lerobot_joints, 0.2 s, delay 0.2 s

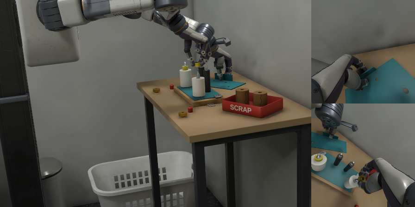R joints 98 28 -108 111 -127 73 -88, 546 -53 153, 0 0 -100, 100 1 0, 13, tips 15 32 124, 23 59 125, 5 61 125, -10 43 56, -22 42 51. L joints 83 18 -115 53 59 -57 89, 742 207 21, 0 0 -100, -84 -55 0, 21, tips 15 -29 125, 23 -65 126, 6 -65 126, -10 -40 66, -21 -39 60. Torso joints 697. Base. Camera -4 -1795 540, 21 94 -28, 97 -24 -8
{"right_j1.pos": 97.7, "right_j2.pos": 28.5, "right_j3.pos": -107.5, "right_j4.pos": 111.1, "right_j5.pos": -126.9, "right_j6.pos": 72.5, "right_j7.pos": -87.8, "right_grip.pos": 14, "right_thumb_x.pos": 14.6, "right_thumb_y.pos": 31.9, "right_thumb_z.pos": 123.8, "right_index_x.pos": 23.4, "right_index_y.pos": 58.9, "right_index_z.pos": 125.4, "right_middle_x.pos": 5.5, "right_middle_y.pos": 61.2, "right_middle_z.pos": 124.7, "right_ring_x.pos": -10.1, "right_ring_y.pos": 43.2, "right_ring_z.pos": 55.8, "right_little_x.pos": -21.8, "right_little_y.pos": 41.5, "right_little_z.pos": 51.2, "left_j1.pos": 83.1, "left_j2.pos": 17.6, "left_j3.pos": -114.9, "left_j4.pos": 53.4, "left_j5.pos": 59.3, "left_j6.pos": -57.0, "left_j7.pos": 89.3, "left_grip.pos": 22, "left_thumb_x.pos": 15.0, "left_thumb_y.pos": -28.8, "left_thumb_z.pos": 124.5, "left_index_x.pos": 23.4, "left_index_y.pos": -65.1, "left_index_z.pos": 125.6, "left_middle_x.pos": 6.1, "left_middle_y.pos": -65.4, "left_middle_z.pos": 125.6, "left_ring_x.pos": -9.8, "left_ring_y.pos": -40.1, "left_ring_z.pos": 66.4, "left_little_x.pos": -21.3, "left_little_y.pos": -39.3, "left_little_z.pos": 59.7, "t1.pos": 696.9, "forward.pos": 0.0, "left.pos": 0.0, "turn_left.pos": 0.0}

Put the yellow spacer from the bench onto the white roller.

{"right_j1.pos": 97.2, "right_j2.pos": 28.6, "right_j3.pos": -107.6, "right_j4.pos": 111.3, "right_j5.pos": -128.3, "right_j6.pos": 72.1, "right_j7.pos": -86.9, "right_grip.pos": 0, "right_thumb_x.pos": 15.4, "right_thumb_y.pos": 42.1, "right_thumb_z.pos": 120.8, "right_index_x.pos": 22.2, "right_index_y.pos": 52.2, "right_index_z.pos": 123.2, "right_middle_x.pos": 5.5, "right_middle_y.pos": 56.2, "right_middle_z.pos": 122.8, "right_ring_x.pos": -10.2, "right_ring_y.pos": 43.5, "right_ring_z.pos": 55.6, "right_little_x.pos": -21.1, "right_little_y.pos": 40.6, "right_little_z.pos": 52.0, "left_j1.pos": 83.1, "left_j2.pos": 17.6, "left_j3.pos": -114.9, "left_j4.pos": 53.4, "left_j5.pos": 59.3, "left_j6.pos": -57.0, "left_j7.pos": 89.3, "left_grip.pos": 23, "left_thumb_x.pos": 15.1, "left_thumb_y.pos": -28.4, "left_thumb_z.pos": 124.6, "left_index_x.pos": 24.2, "left_index_y.pos": -65.4, "left_index_z.pos": 125.7, "left_middle_x.pos": 6.1, "left_middle_y.pos": -65.5, "left_middle_z.pos": 125.6, "left_ring_x.pos": -9.9, "left_ring_y.pos": -40.1, "left_ring_z.pos": 66.7, "left_little_x.pos": -21.1, "left_little_y.pos": -39.3, "left_little_z.pos": 59.8, "t1.pos": 696.9, "forward.pos": -0.1, "left.pos": 0.0, "turn_left.pos": 0.0}
